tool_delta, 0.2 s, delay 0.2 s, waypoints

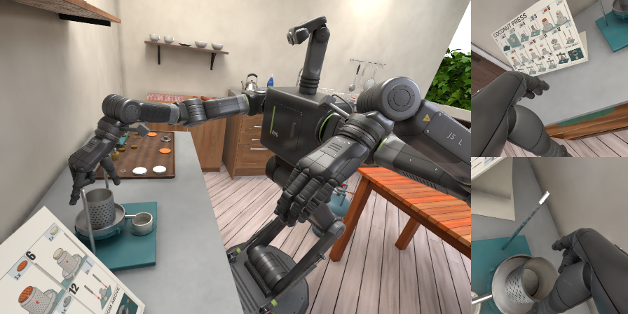R -318 372 496, 0 100 0, -49 0 -87, 70, tips 15 -12 123, 15 103 124, 6 43 74, -10 40 66, -22 39 60. L 162 241 346, 0 100 0, 87 0 49, 96, tips 15 12 123, 21 -106 124, 4 -106 125, -13 -107 122, -28 -104 102. Base. Camera 535, 5 42 91, 99 -13 0

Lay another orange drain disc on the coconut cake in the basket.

R500501492500500500491t499508501i500491501m500500500r500500500l500499500 L500500500500500499500 B500500500
